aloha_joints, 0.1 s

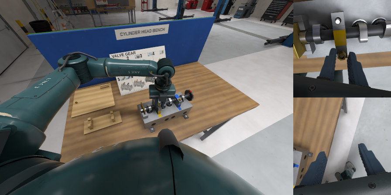R joints 76 80 -39 117 -93 115 62, 376 -418 389, 28 -15 -95, -51 -86 -1, 58. L joints 83 16 -90 96 -96 88 93, 420 2 162, -1 0 -100, 22 -98 0, 21. Torso joints 462. Base. Head 10 49. Camera 106 14 568, 65 12 -75, 18 -98 0
[1.450, 0.277, -1.577, 1.672, -1.676, 1.542, 1.618, 0.19, 1.321, 1.397, -0.684, 2.038, -1.625, 2.014, 1.076, 0.53, 0.462, 0.000, 0.000, 0.000, 0.177, 0.849]

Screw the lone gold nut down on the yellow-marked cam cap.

[1.451, 0.277, -1.576, 1.673, -1.676, 1.541, 1.618, 0.00, 1.321, 1.397, -0.684, 2.038, -1.625, 2.014, 1.076, 0.53, 0.462, 0.000, 0.000, 0.000, 0.177, 0.849]
